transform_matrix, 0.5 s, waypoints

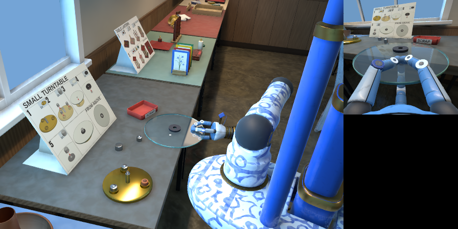R 374 -284 9, 85 53 9, 49 -70 -51, 0, tips 0 -6 146, 4 1 144, -10 7 146. Base. Camera -69 815 770, 39 -77 -51, -87 -49 6
matrix: 0.203 0.493 0.846 0.374 -0.478 -0.704 0.525 -0.284 0.854 -0.511 0.092 0.009; gripper: 0.000; thumb: 0.000 -0.006 0.146; index: 0.004 0.001 0.144; middle: -0.010 0.007 0.146
base: 0.000 0.000 0.000

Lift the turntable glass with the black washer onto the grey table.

matrix: 0.222 0.482 0.848 0.374 -0.458 -0.716 0.527 -0.284 0.861 -0.505 0.062 0.008; thumb: 0.000 -0.005 0.146; index: 0.003 0.001 0.144; middle: -0.009 0.007 0.146
